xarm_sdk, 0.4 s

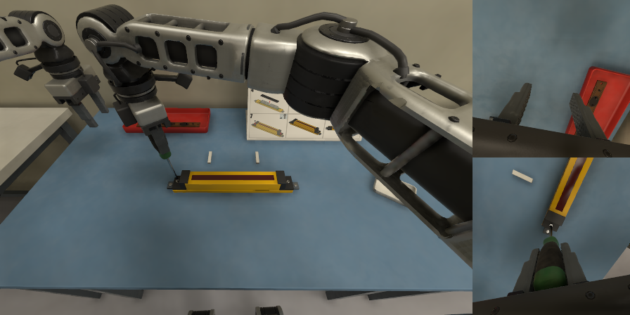R 420 155 179, 0 0 -100, -83 -56 0, 29. L 570 377 152, 1 0 -100, 100 -5 1, 57. Base. Head -2 49. Camera 118 -3 465, 66 -3 -75, -4 -100 0
right.set_servo_cartesian([419.6, 155.2, 178.5, 179.9, -0.3, -56.1])
right.set_gripper_position(223)
left.set_servo_cartesian([569.9, 377.0, 151.5, 179.6, 0.1, 87.4])
left.set_gripper_position(438)
base.move(0.0, 0.0, 0.0)
head.move(-2.4, 48.7)

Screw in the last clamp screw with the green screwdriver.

right.set_servo_cartesian([419.0, 153.9, 179.2, 179.9, 0.2, -3.0])
right.set_gripper_position(149)
base.move(-0.1, 0.0, 0.0)
